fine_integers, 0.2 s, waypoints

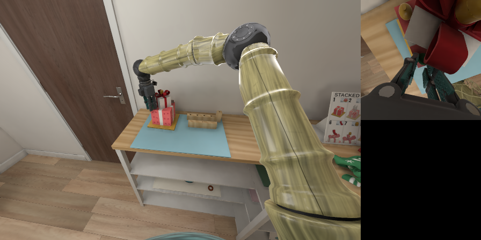R 843 78 160, 5 -7 -100, -81 -58 0, 21. Camera 141 -12 543, 81 -11 -58, -13 -99 0
84263,7822,15953,27534,-14172,1221,2137

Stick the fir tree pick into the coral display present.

84093,7772,16156,27609,-14206,1177,1819
